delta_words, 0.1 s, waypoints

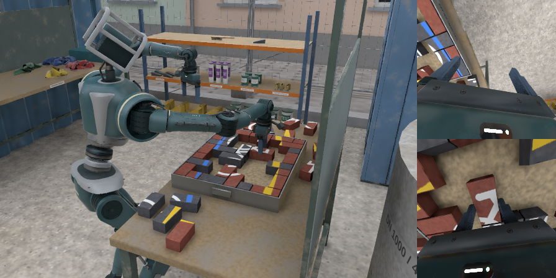R 248 738 1518, 0 100 -1, -41 -1 -91, 52. L -92 557 1751, 0 100 0, -58 0 81, 110. Base. Camera 811, 0 41 91, 100 0 0

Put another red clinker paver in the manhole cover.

R ccw 1 open 16 L down 1 B501500500
